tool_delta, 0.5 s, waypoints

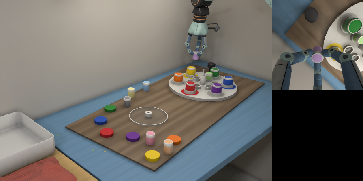R 294 511 1604, -1 100 1, -37 0 -93, 23, tips 0 -20 146, 16 10 146, -17 10 146. Base. Camera 628, 1 41 91, 100 -1 0

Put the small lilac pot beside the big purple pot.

R551592458499501483485t500516492i480488488m520487488 B500500500
